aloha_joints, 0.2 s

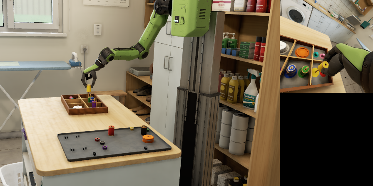R joints -4 32 99 -71 59, 447 -410 110, 3 -1 -100, 65 -76 2, 19, tips 15 27 125, 24 62 126, 6 60 125, -10 43 56. Torso joints 927. Base. Camera 1658 1249 574, -69 -69 -24, -72 70 5
[-0.076, 0.553, 1.735, -1.244, 1.027, 0.20, 0.015, 0.027, 0.125, 0.024, 0.062, 0.126, 0.006, 0.060, 0.125, -0.010, 0.043, 0.056, 0.927, 0.000, 0.000, 0.000]

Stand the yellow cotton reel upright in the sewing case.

[-0.079, 0.546, 1.718, -1.216, 1.017, 0.04, 0.017, 0.041, 0.121, 0.022, 0.052, 0.123, 0.006, 0.058, 0.125, -0.010, 0.042, 0.056, 0.927, 0.000, 0.000, 0.000]
